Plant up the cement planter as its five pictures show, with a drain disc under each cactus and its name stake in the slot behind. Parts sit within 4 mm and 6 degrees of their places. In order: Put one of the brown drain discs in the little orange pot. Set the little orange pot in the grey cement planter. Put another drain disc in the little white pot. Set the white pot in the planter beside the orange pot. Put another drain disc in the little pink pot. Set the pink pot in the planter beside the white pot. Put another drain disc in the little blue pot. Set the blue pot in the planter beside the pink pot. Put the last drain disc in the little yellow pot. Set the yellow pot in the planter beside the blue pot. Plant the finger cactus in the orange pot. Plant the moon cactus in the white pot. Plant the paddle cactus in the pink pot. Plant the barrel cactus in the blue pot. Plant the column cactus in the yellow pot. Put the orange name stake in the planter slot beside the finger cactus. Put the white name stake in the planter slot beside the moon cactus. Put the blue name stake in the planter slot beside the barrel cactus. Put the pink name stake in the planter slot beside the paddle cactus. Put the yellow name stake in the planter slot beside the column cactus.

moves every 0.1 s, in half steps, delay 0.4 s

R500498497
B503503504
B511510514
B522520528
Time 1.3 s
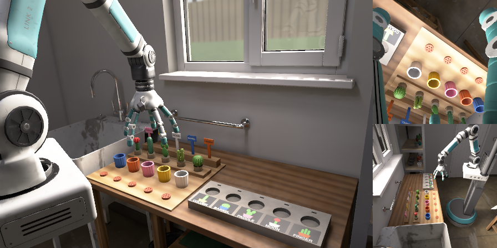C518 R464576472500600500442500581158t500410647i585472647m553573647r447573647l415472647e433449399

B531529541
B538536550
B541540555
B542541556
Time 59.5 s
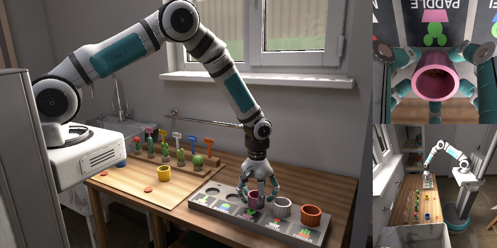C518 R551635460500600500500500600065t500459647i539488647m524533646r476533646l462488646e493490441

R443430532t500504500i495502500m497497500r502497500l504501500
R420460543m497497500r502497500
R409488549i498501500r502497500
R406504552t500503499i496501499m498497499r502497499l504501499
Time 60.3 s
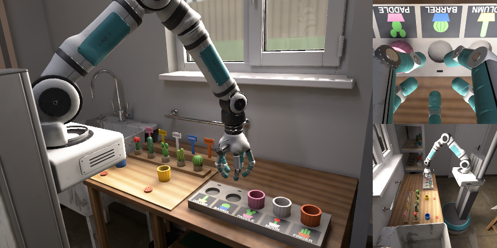C518 R531616471500600500500500600049t500468647i531490647m519526646r480527646l469490646e478471444

R406510552
R404512551
R406512549
R407510550
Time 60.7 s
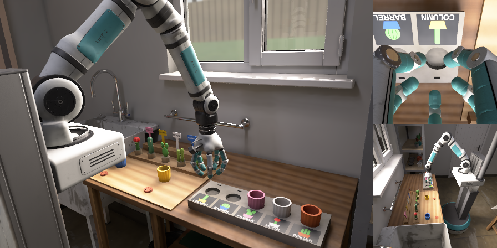C518 R510618482500600500500500600048t500468647i530490647m519525646r481526646l470490646e470467452

R407510550
R406510549
R407510550
R407512550
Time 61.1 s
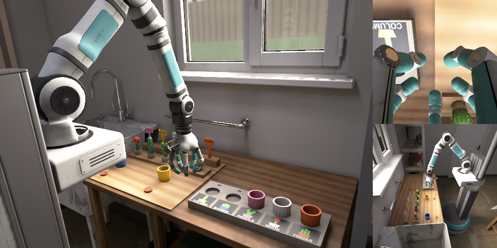C518 R489621494500600500500500600048t500468646i530490646m519525646r481526647l470490646e461466461

R409512549
R409512549
R407510550
R407510550
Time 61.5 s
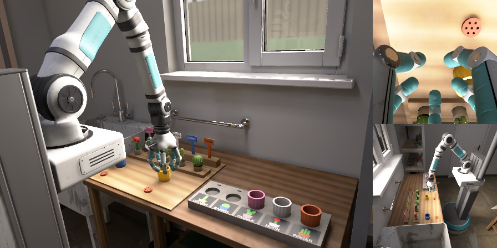C518 R468624505501600500500500600048t500468646i530490646m519525646r481526647l470490646e450467470

R407510548
R409510549
R407510550
R407510550
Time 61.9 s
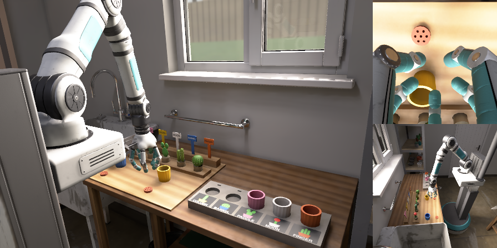C518 R447627516501600500500500600048t500468646i530490646m519525646r481526647l470490646e438469478

R409510549
R409510549
R407512550
R409512549
